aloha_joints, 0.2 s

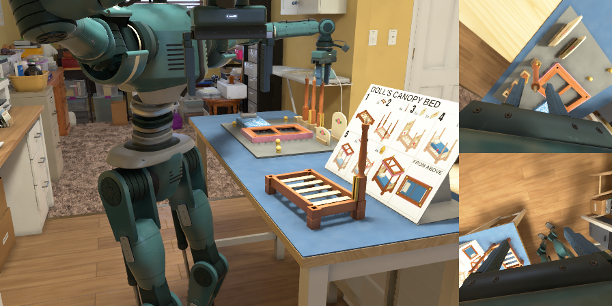R joints 115 60 -95 92 -76 107 -101, 456 -346 361, 0 0 -100, -72 -70 0, 110. L joints 86 102 -82 71 89 -94 -45, 246 712 224, 0 1 -100, -24 -97 -1, 42. Torso joints 491. Base. Camera 811 -925 462, -50 81 -30, 85 52 -1
[1.503, 1.787, -1.440, 1.233, 1.553, -1.636, -0.792, 0.38, 2.013, 1.048, -1.655, 1.606, -1.334, 1.861, -1.758, 1.00, 0.491, 0.000, 0.000, 0.000]

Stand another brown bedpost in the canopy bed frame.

[1.478, 1.787, -1.505, 1.231, 1.589, -1.551, -0.794, 0.38, 2.013, 1.048, -1.655, 1.606, -1.334, 1.861, -1.757, 1.00, 0.491, 0.000, 0.000, 0.000]
